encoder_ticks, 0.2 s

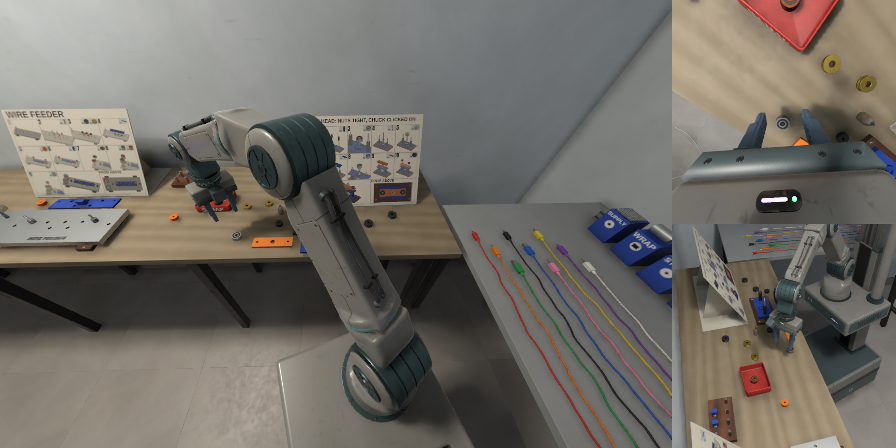R joints -20 33 14 79 -9 66 10, 576 279 81, 5 2 -100, 41 -91 0, 51. Torso joints 344. Camera -1 123 556, 64 -23 -73, -33 -94 0
1823,2421,2202,2948,1950,2797,2163,51,344

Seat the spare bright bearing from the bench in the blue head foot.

1826,2398,2205,3037,1960,2767,2170,51,344
